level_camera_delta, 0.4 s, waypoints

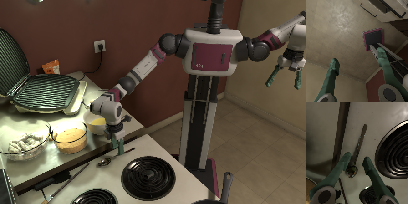R -150 723 742, 3 100 3, 63 1 -78, 34. L 543 457 846, 0 100 0, -99 0 14, 100. Camera 775, 0 54 84, 100 -1 0

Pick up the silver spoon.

R500512500500500500496 L500500500
